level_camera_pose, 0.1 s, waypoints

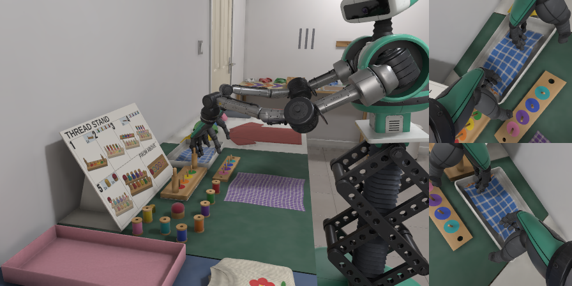R 20 430 1421, 33 94 -3, -93 32 -17, 76, tips 15 2 125, 21 93 126, 4 93 125, -13 91 122, -28 92 108. L -16 431 1264, 30 95 -11, 76 -31 -57, 78, tips 15 -1 124, 21 -93 125, 4 -93 126, -13 -93 122, -27 -92 108. Base. Camera 496, 0 30 95, 100 -1 0
R505608605533594497407532483076t500500500i500500500m500500500r500500500l500500500 L496608566530595489576469443078t500500500i500500500m500500500r500500500l500500500 B500500500

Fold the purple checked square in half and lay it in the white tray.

R506601604535594497407534483073t500505500i500499500m500498500l500501499 L497602564532594488576467443074t500497500i500502500m500502500r500502500 B500499500
